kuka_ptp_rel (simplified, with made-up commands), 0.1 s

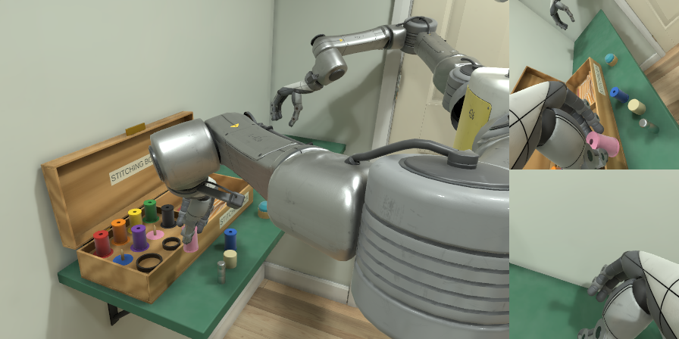R joints 89 94 -86 117 -118 57 -101, 592 -372 167, 18 8 -98, 92 -36 14, 47, tips 13 19 134, 25 82 136, 7 82 136, -12 83 132. L joints 64 86 -62 121 110 -44 -45, 586 287 125, 27 -1 -96, -13 99 -5, 21, tips 15 -32 134, 25 -67 135, 6 -70 136, -11 -63 131. Torso joints 621. Base. Camera 296 808 498, 29 -87 -39, -95 -32 3

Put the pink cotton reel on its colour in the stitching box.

R: GRIP(46.9)
L: PTP_REL {A1 0.24, A2 -0.26, A3 -1.05, A4 1.17, A5 -5.40, A6 1.60, A7 6.87}
L: GRIP(5.5)
L: SET_thumb({thumb_x 0.0, thumb_y 1.0, thumb_z 1.0})
L: SET_index({index_x -0.2, index_y -0.9, index_z 1.0})
